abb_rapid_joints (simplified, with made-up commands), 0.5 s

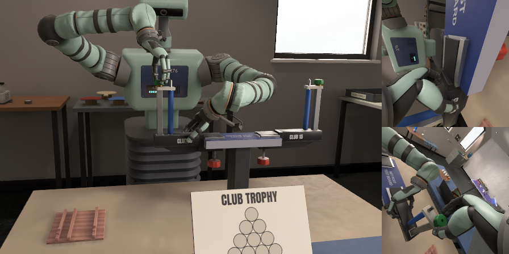R joints 114 60 -73 109 111 -88 82, 501 -64 399, 0 -1 -100, 93 38 0, 35, tips 13 15 105, 18 63 106, 3 63 105. L joints 83 36 -63 66 -85 114 -5, 495 18 221, 0 -66 -75, 100 -1 0, 34, tips 13 -12 105, 18 -58 105, 5 -59 105. Torso joints 219. Base. Camera 1561 -181 498, -96 19 -22, 19 98 2
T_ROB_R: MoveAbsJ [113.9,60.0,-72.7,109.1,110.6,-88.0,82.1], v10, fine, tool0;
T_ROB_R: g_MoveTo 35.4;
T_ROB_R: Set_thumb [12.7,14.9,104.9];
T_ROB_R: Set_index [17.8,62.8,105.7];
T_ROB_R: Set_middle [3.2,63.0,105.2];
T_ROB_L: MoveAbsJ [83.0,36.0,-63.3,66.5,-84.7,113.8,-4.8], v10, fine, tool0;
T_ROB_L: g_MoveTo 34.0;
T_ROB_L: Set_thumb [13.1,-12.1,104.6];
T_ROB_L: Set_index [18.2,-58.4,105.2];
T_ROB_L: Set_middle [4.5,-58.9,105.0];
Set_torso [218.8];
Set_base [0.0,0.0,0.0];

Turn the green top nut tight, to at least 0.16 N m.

T_ROB_R: MoveAbsJ [104.8,61.1,-63.5,105.1,117.4,-81.2,49.0], v80, fine, tool0;
T_ROB_R: g_MoveTo 9.0;
T_ROB_R: Set_thumb [13.0,20.1,104.1];
T_ROB_R: Set_index [17.8,55.1,105.0];
T_ROB_R: Set_middle [3.2,53.0,105.2];
T_ROB_L: MoveAbsJ [83.0,36.2,-63.3,66.7,-84.7,113.9,-4.9], v10, fine, tool0;
T_ROB_L: g_MoveTo 19.2;
T_ROB_L: Set_thumb [15.3,-47.1,93.6];
T_ROB_L: Set_index [17.0,-36.0,96.5];
T_ROB_L: Set_middle [3.8,-47.3,100.6];
